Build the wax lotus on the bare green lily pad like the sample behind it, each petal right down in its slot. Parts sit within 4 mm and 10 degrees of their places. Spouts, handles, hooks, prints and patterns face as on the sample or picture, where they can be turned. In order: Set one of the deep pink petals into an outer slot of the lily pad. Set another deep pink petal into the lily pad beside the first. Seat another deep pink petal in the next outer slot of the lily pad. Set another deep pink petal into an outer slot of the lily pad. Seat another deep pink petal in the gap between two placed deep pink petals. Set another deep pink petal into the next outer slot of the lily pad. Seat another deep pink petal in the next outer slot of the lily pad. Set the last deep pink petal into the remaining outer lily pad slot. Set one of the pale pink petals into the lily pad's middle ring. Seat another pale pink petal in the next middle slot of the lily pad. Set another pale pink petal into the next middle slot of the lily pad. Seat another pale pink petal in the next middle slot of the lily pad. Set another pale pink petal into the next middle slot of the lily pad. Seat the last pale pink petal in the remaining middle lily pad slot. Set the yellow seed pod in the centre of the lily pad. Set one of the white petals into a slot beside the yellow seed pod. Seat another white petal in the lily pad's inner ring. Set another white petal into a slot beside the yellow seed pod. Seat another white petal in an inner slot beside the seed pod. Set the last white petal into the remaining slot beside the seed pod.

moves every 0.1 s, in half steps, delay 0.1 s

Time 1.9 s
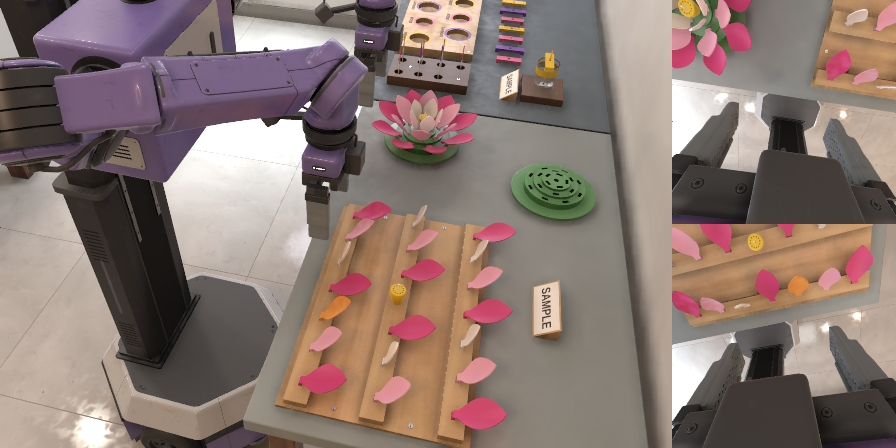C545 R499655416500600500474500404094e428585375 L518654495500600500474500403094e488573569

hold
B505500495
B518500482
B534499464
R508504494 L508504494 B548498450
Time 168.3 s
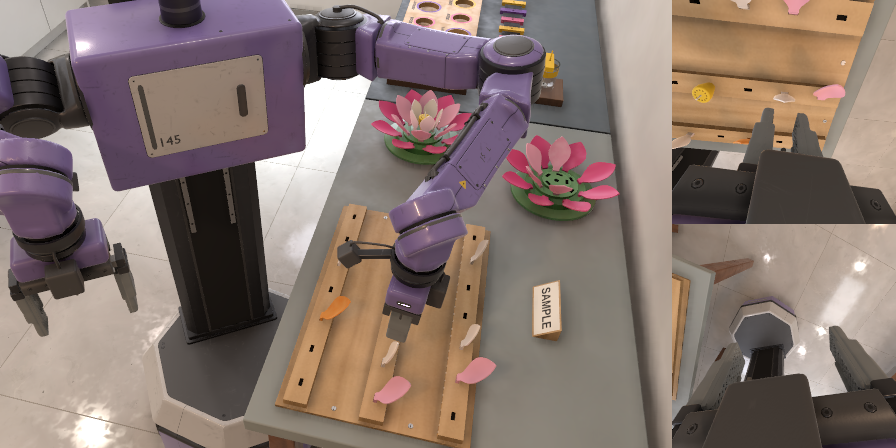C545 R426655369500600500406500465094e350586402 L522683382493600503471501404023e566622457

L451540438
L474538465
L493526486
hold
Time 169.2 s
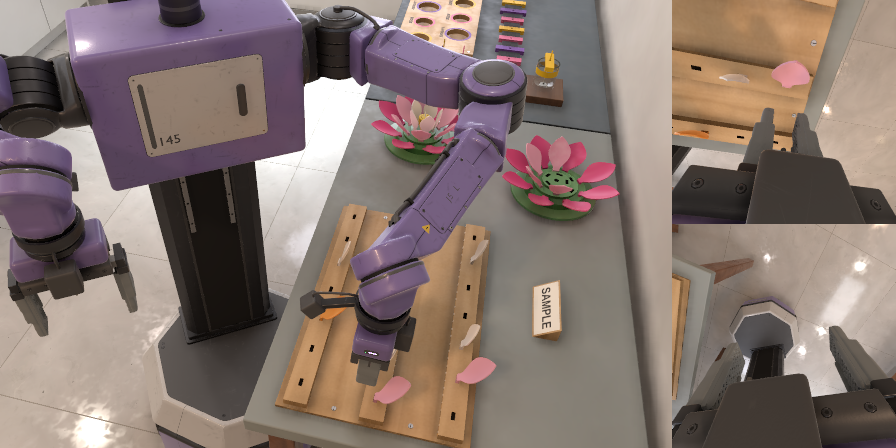C545 R426655369500600500406500465094e350586402 L514691372494600501477500403023e557625444

L500564500e498532494
L500566500e496538496
L500558500
L500540500
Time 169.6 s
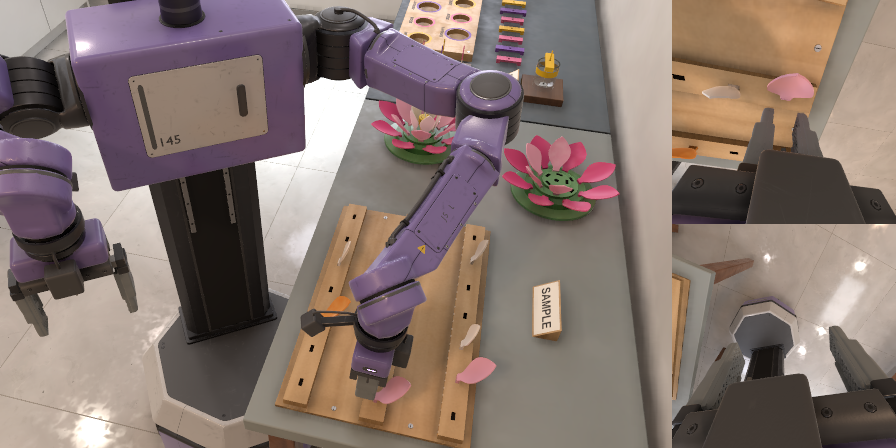C545 R426655369500600500406500465094e350586402 L514701371494600502477500403023e557630443

L500526500
L500512500
hold
hold
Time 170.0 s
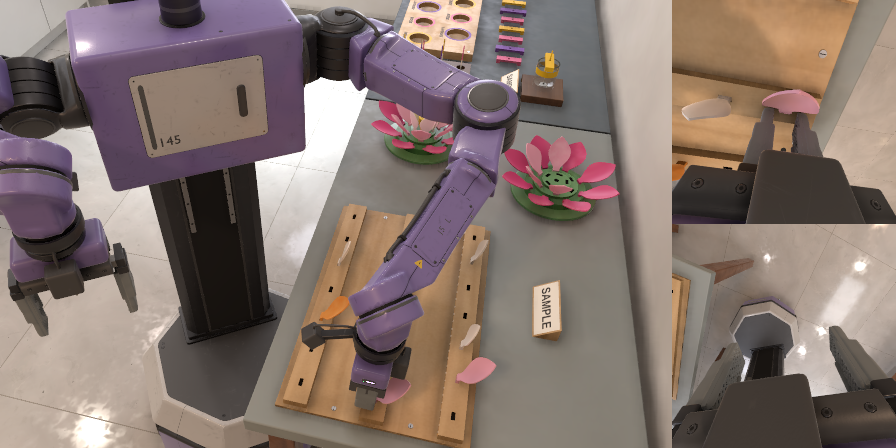C545 R426655369500600500406500465094e350586402 L514707371494600501477500403023e556632442

L500500500500500500484
hold
hold
hold
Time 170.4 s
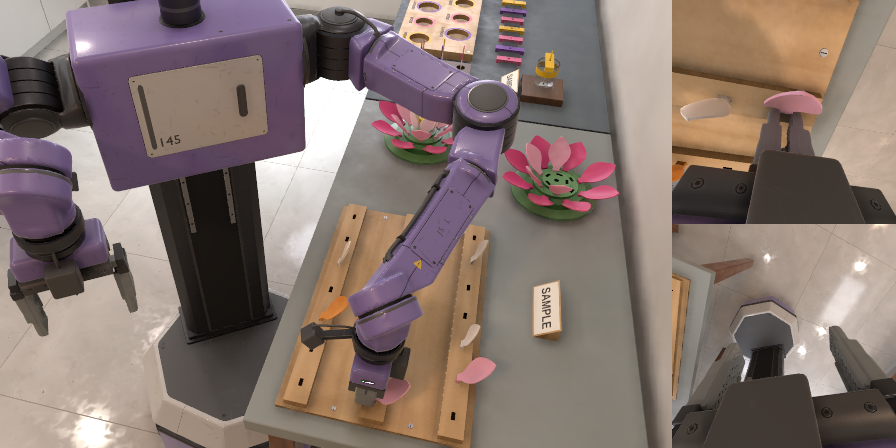C545 R426655369500600500406500465094e350586402 L513707371494600501477500403011e556632442

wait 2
L502490500500500500504
L502476500
L502452500
L502430500e506468506
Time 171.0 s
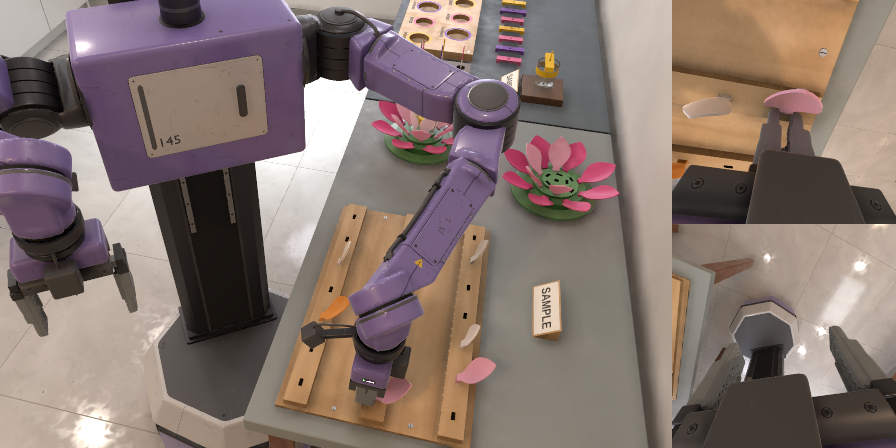C545 R426655369500600500406500465094e350586402 L513706371493600502477500403011e556632442

L500404502e508458510
L504388506e509452514
L523394529500502500500e522450533
L549412556e541460562
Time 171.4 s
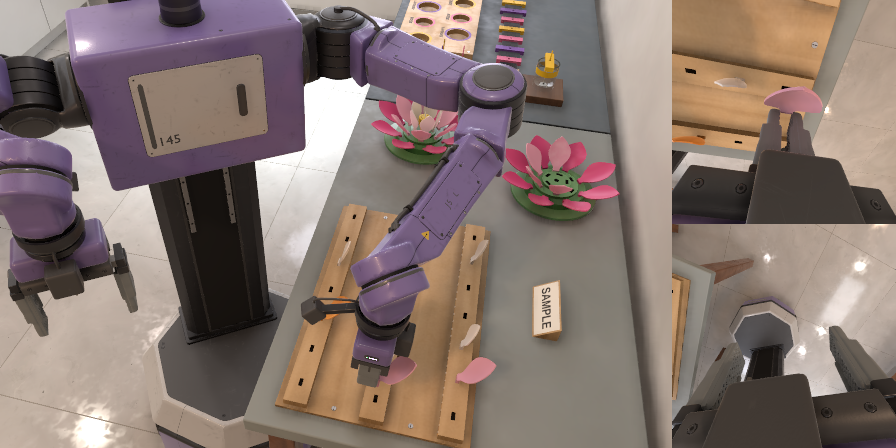C545 R426655369500600500406500465094e350586402 L514691372494600501477499403011e558625444

L578444588500506498500e559480595
L597466609502510498500e564496617
L604488621502514498500
L606496623502516498500
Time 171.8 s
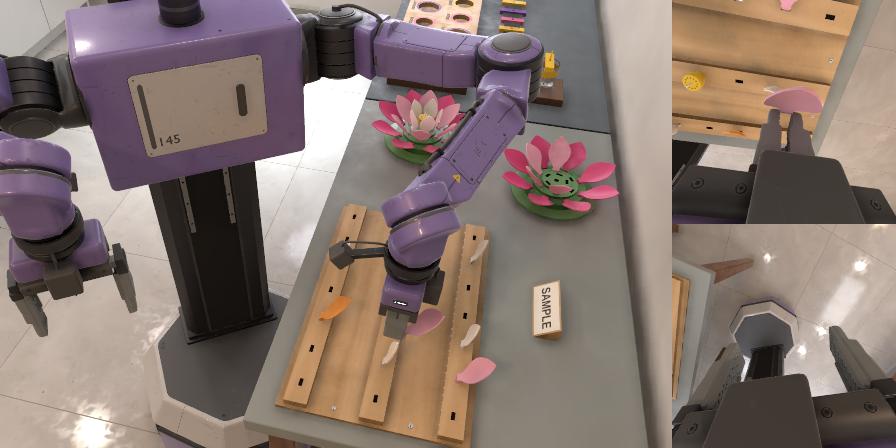C545 R426655369500600500406500465094e350586402 L525679384494600500474499404011e567620458

L606502623502518498500
L606500623502518498500
L608502625502520498500
L608502623500520496500
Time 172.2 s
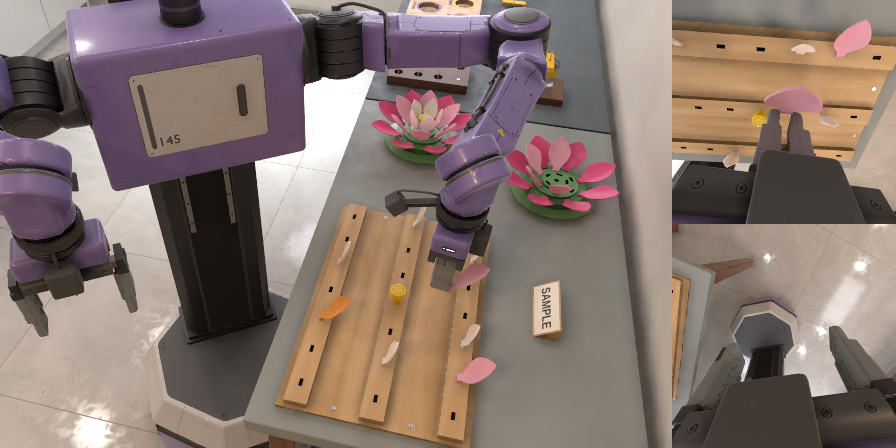C545 R426655369500600500406500465094e350586402 L544678405495600501464499407011e574622484

L608502623500520496500
L606502623500518496500
L606502623502518498500
L606502623502518498500e456530618
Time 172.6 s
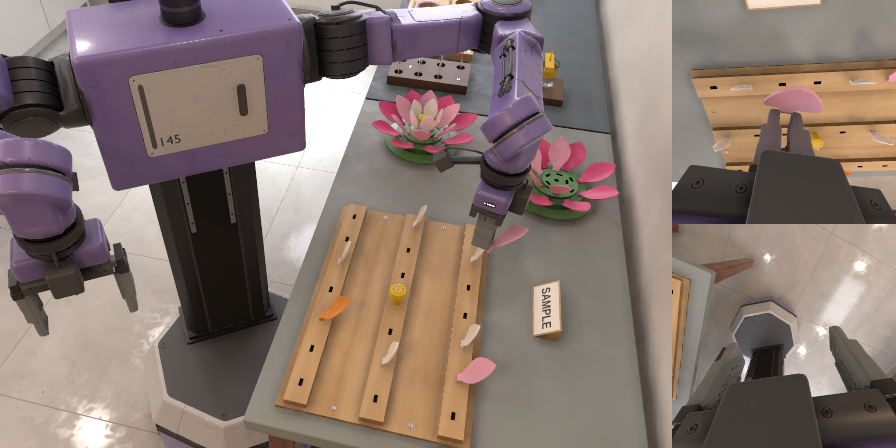C545 R426655369500600500406500465094e350586402 L562678426497600500454499411011e573628509

L608502623502518498500
L610502625500518496500
L608502623500518496500
L608502623500518496500
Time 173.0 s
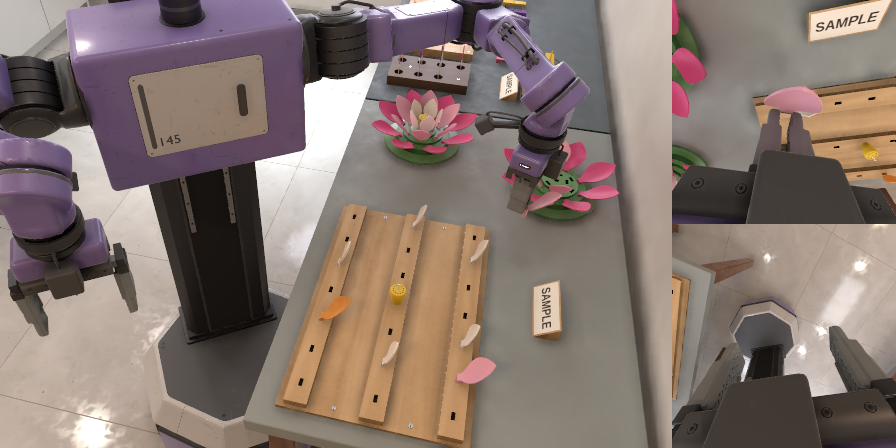C545 R426655369500600500406500465094e350586402 L581678447498600500444499417011e565634528

L608500623500518498500
L608502623500518498500
L608508623500514498500e471530527
L602516619502512496500e479532515
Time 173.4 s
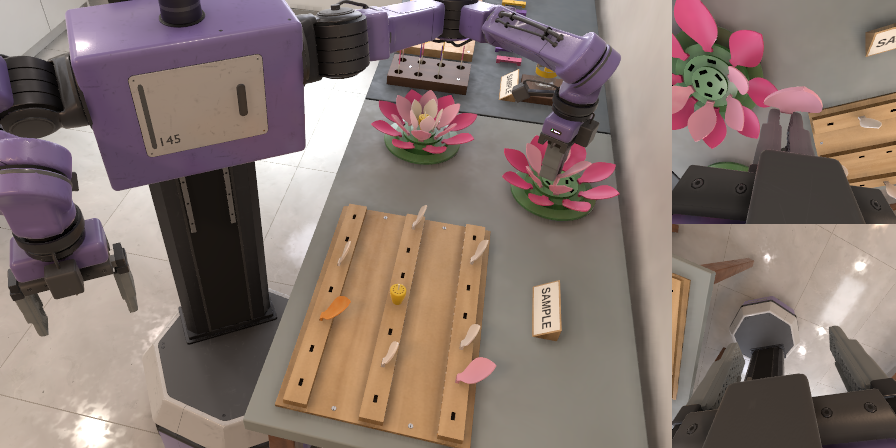C545 R426655369500600500406500465094e350586402 L600678468499600499436499424011e557638538

L585536598
L563556573
L536580542
L517592519
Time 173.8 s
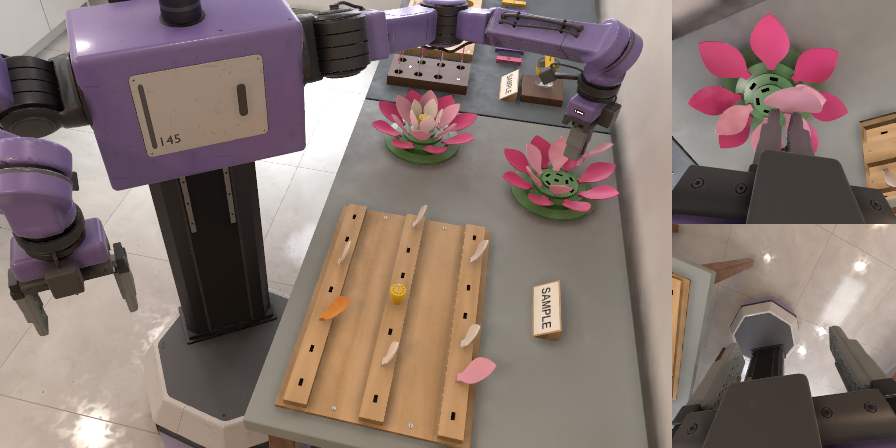C545 R426655369500600500406500465094e350586402 L615683485500600500432500427011e554643541

L504582506
L500560500e492524500
L500532500
L500514500498500500500
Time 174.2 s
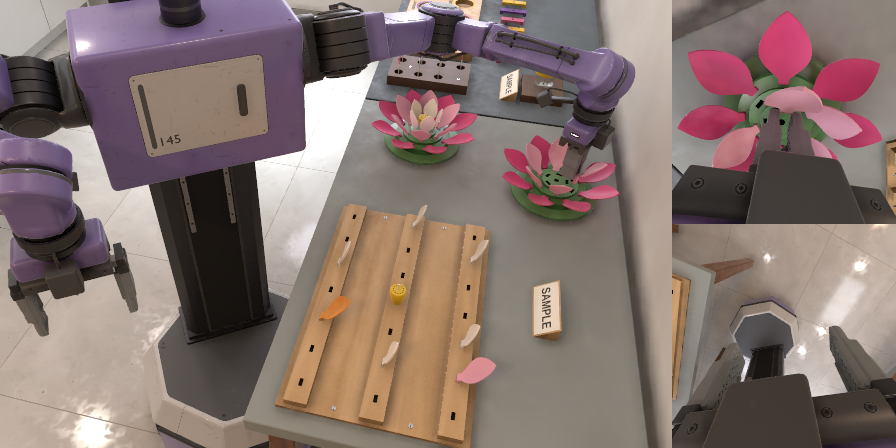C545 R426655369500600500406500465094e350586402 L617697488500600500432500427011e552648541

hold
hold
hold
L500504500
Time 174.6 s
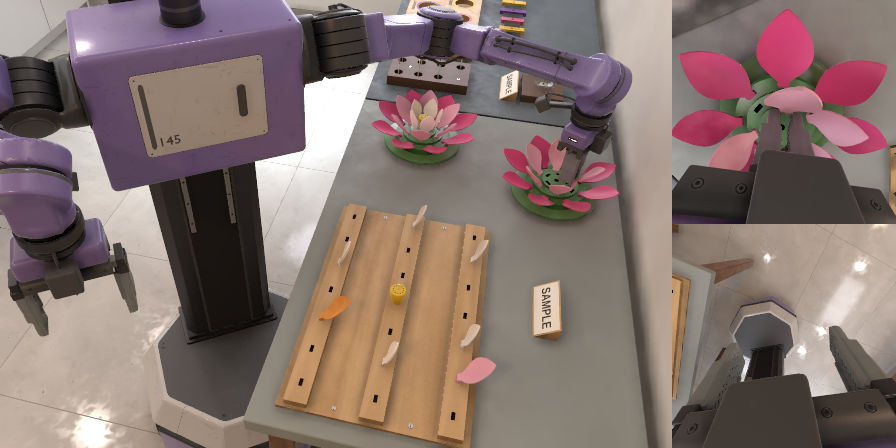C545 R426655369500600500406500465094e350586402 L617699488500600500432500427011e552649541

L500512498
L500516498
L500516500
L500516500
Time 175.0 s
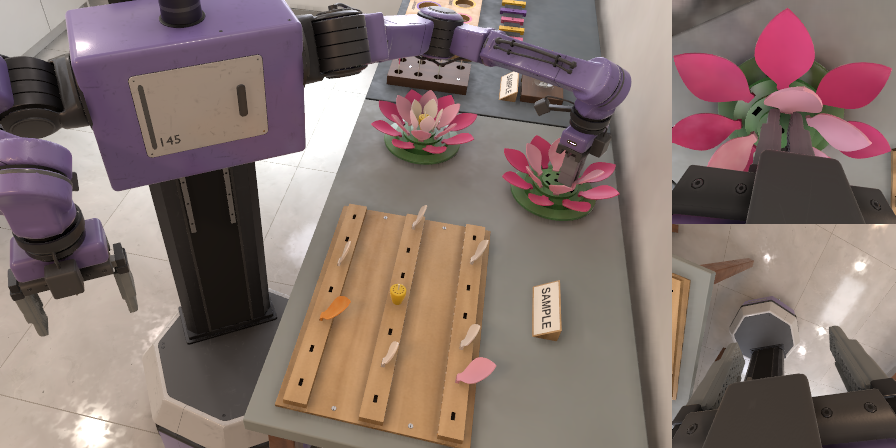C545 R426655369500600500406500465094e350586402 L617701488500600500432500427011e552649540

L500516500
L500512500
hold
hold
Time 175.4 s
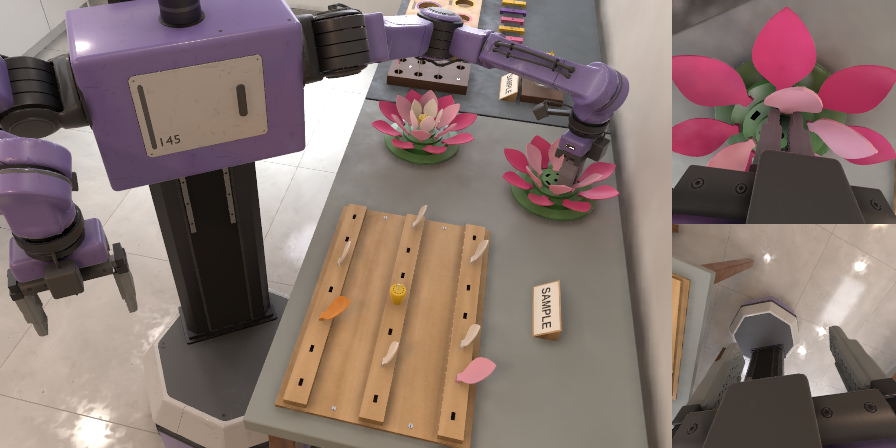C545 R426655369500600500406500465094e350586402 L617703488500600500432500427011e551650540

hold
L500502500502500500510
L500502500502500500506
hold
hold
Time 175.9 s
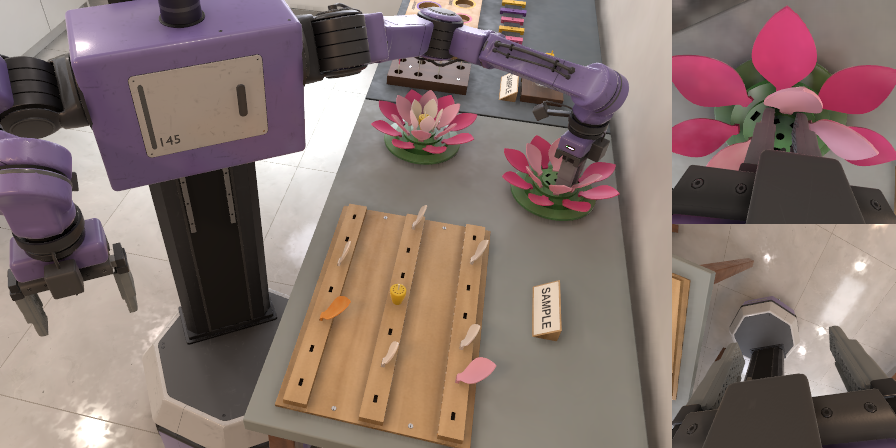C545 R426655369500600500406500465094e350586402 L617703488500600500432500427017e552650540

L500500500500500502500
L500492500506500508500
L500482500515500517500
L502478498523500525500
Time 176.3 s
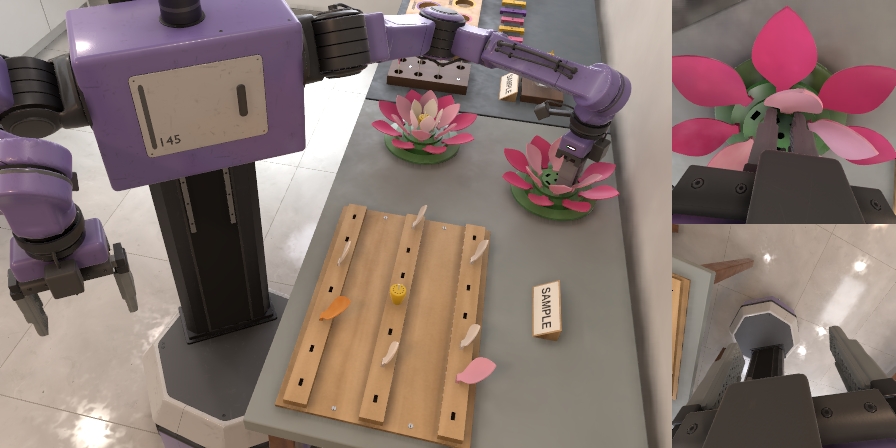C545 R426655369500600500406500465094e350586402 L617703488498600502432500427017e552649540

L500480498527500529500
L500488498521500521500
hold
hold
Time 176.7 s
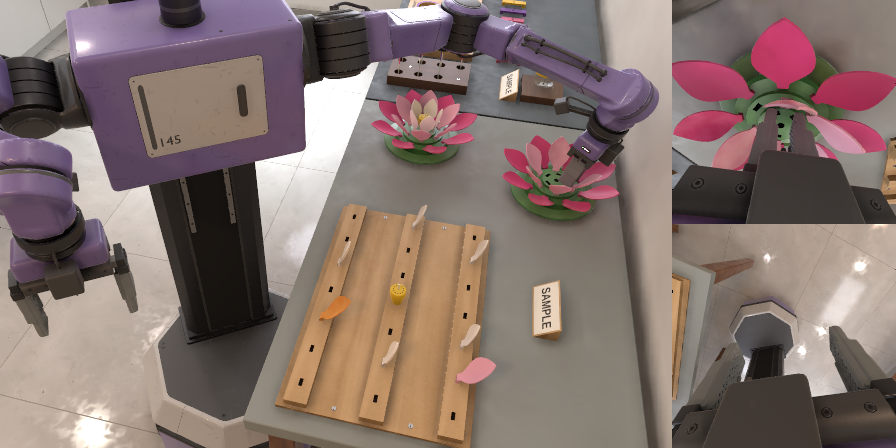C545 R426655368500600500406500465094e350586402 L617700487483597516431500427017e561641532

L500498502500500500483
hold
hold
hold
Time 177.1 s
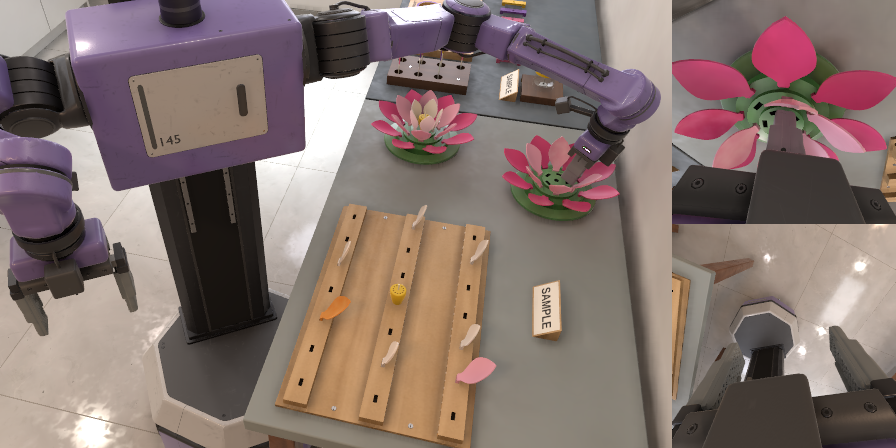C545 R426655369500600500406500465094e350586402 L617699488483597516431500427000e562640532

L500502500
L500508502
L500514502
L500518502
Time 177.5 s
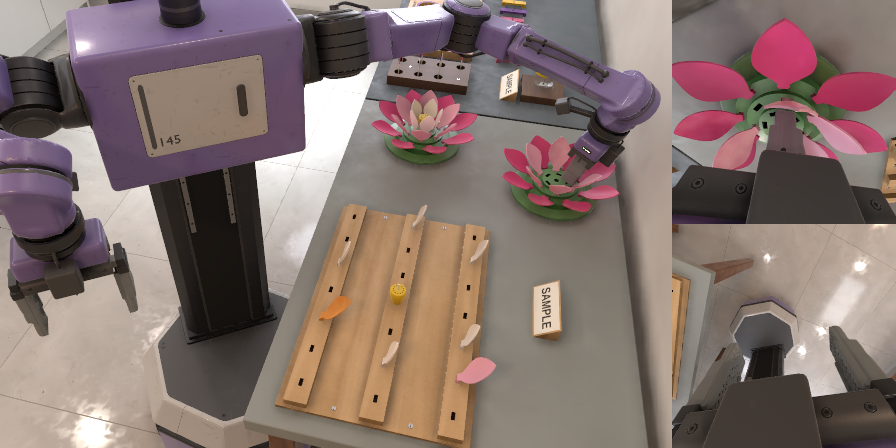C545 R426655369500600500406500465094e350586402 L617700488483597516431500427000e562640532

L500518500
L500518502
L500518500
hold
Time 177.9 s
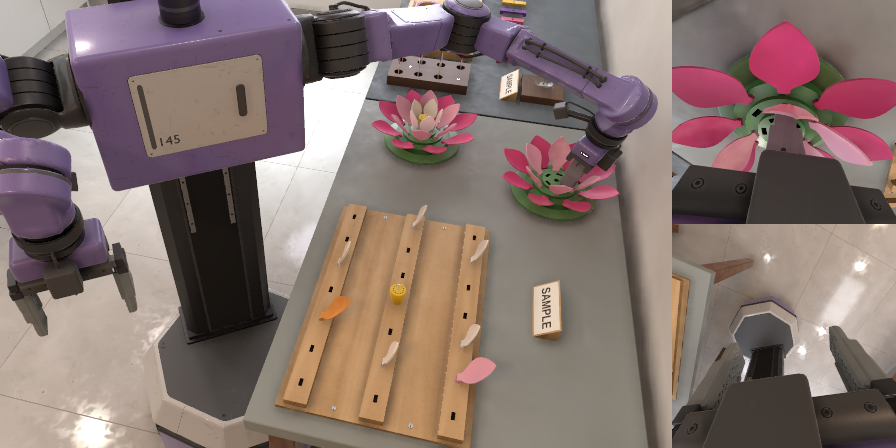C545 R425655369500600500406500465094e350586402 L617703488483597516431500427000e562641531

hold
hold
L500496502
L500478502
L500442502
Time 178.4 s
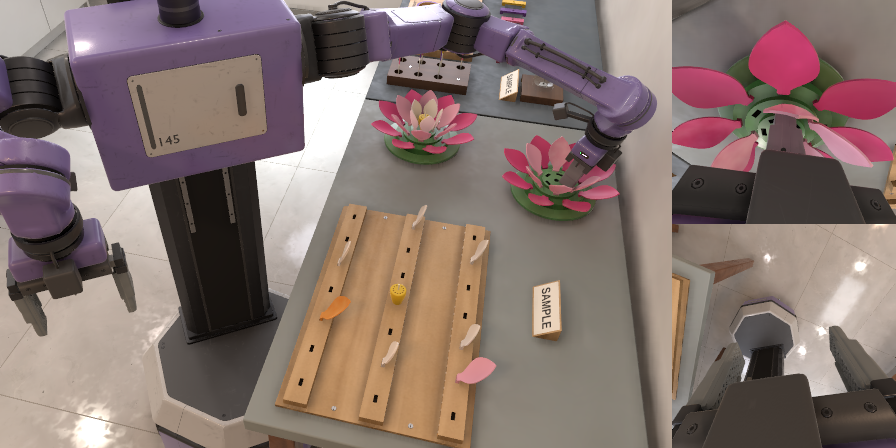C545 R425655369500600500406500465094e350586402 L617703488483597516432500427000e562641531

L498410498
L491402488e504484498
L479414471500500500523
L459442436500496500500
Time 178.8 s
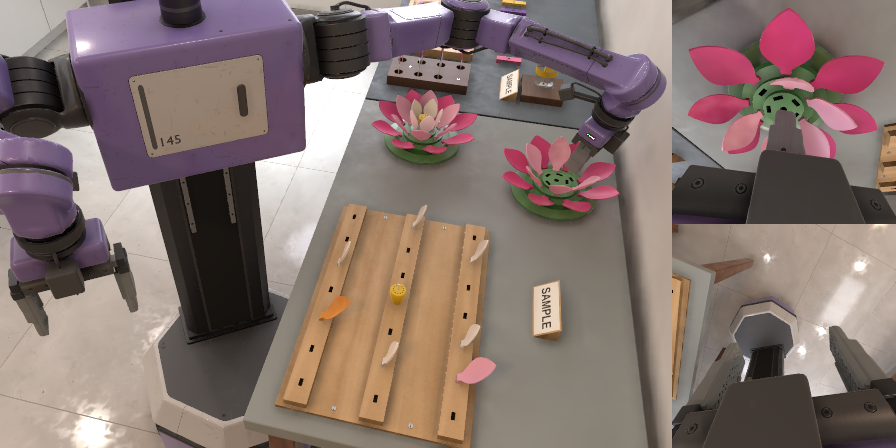C545 R426655369500600500406500465094e350586402 L617690488483597516432500427000e561638532

L437464405500492500500
L418484378498486498500
L408492365496482498500
L407498361496480496500
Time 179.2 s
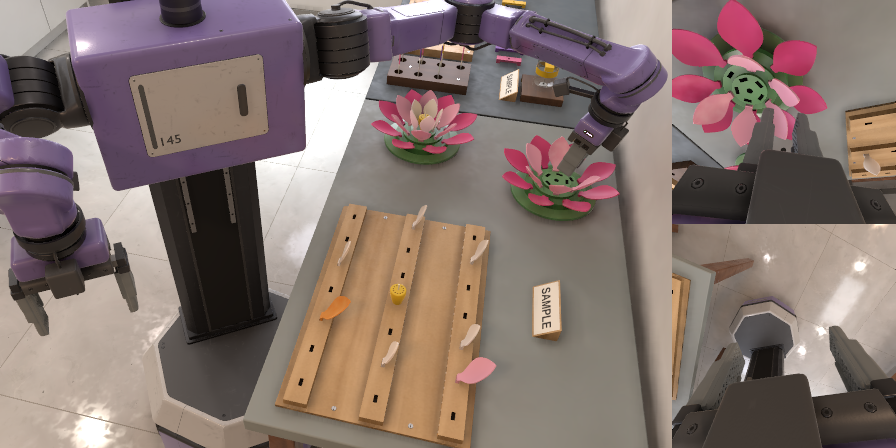C545 R426655369500600500406500465094e350586402 L608682474483597515434501424023e563635530

L407500359494478496500
L409502359494476494500
L409502359494476494500
L409500359494476494500
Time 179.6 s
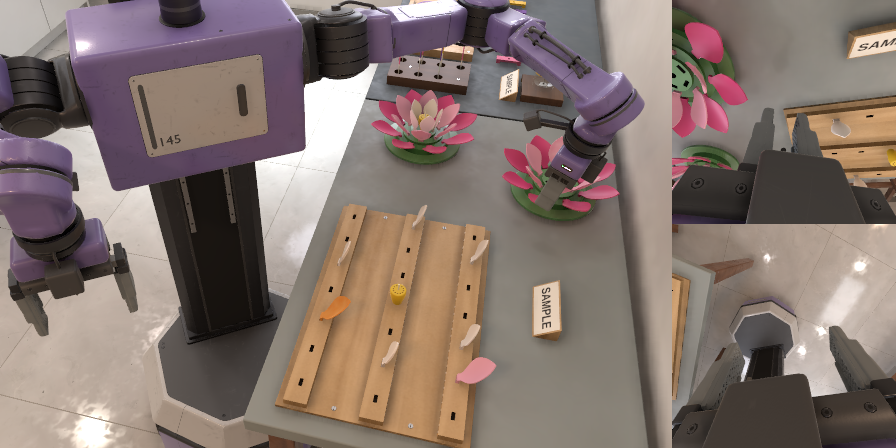C545 R426655369500600500406500465094e350586402 L591682450485598511445501417023e568632521

L407500359494478494500
L409500359494476494500
L407500359494476494500
L409500359494476494500
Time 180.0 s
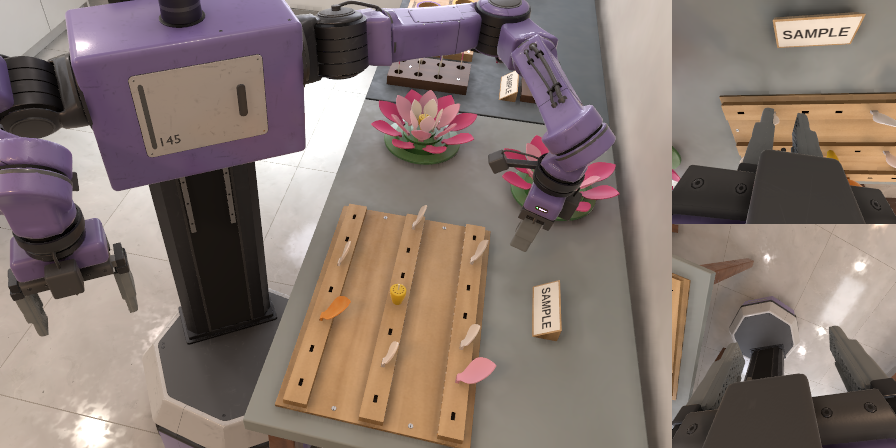C545 R426655369500600500406500465094e350586402 L575682425488599507457501410023e574628505

L409500359494478494500
L409502357496478494500
L411506362496480494500
L418520372496484494500e468488368
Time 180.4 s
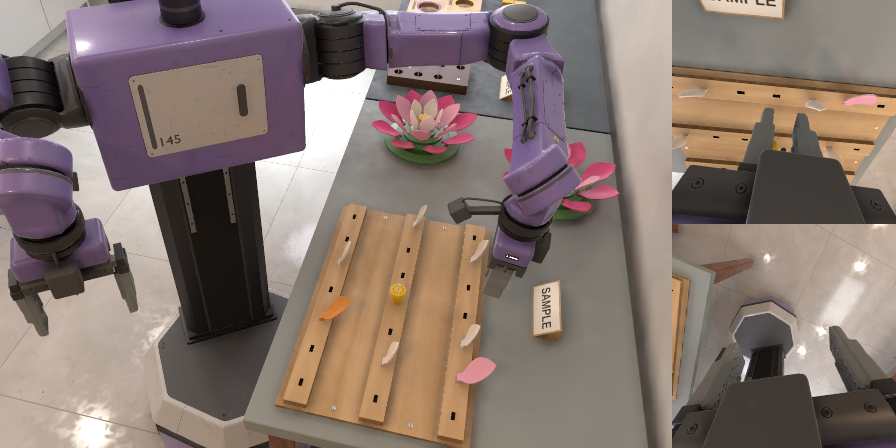C545 R426655369500600500406500465094e350586402 L560682401491600504469501405023e574622483

L429532392e465500388
L452540426e474512425
L474538457e484516457
L491526482498498500500
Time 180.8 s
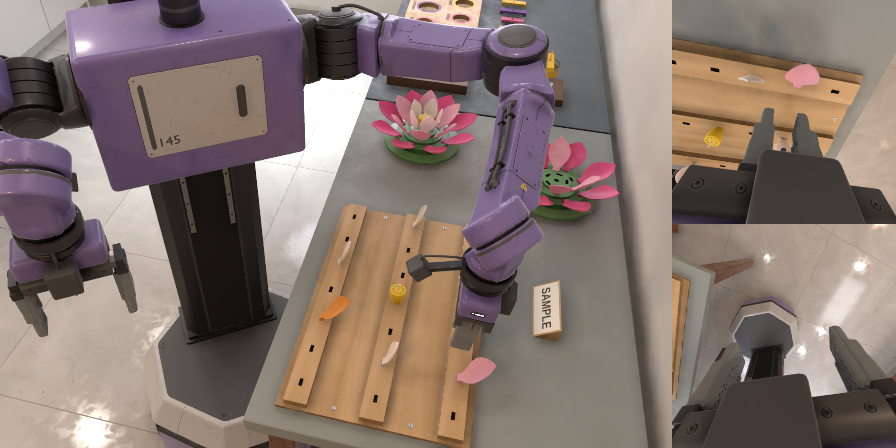C545 R426655368500600500406500465094e350586402 L546687382494600503476501403023e568621462

hold
hold
L500500500498500500500
hold
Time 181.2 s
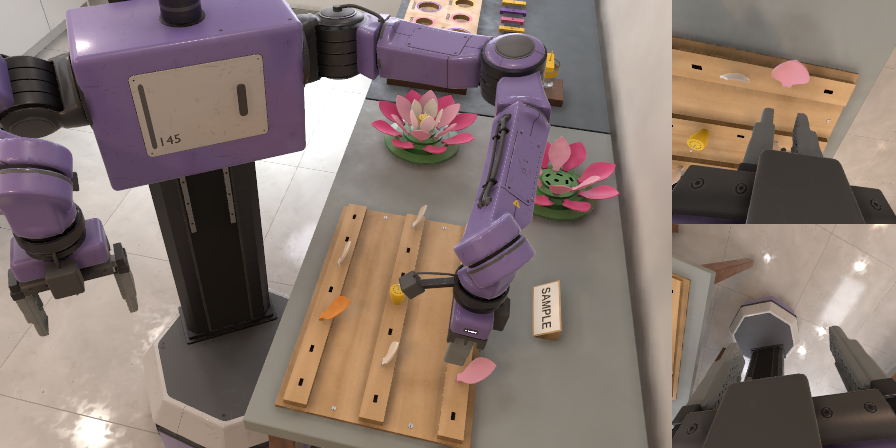C545 R426655369500600500406500465094e350586402 L545690380494600502477500403023e568623460

hold
L502516500
L502534500
L502558500
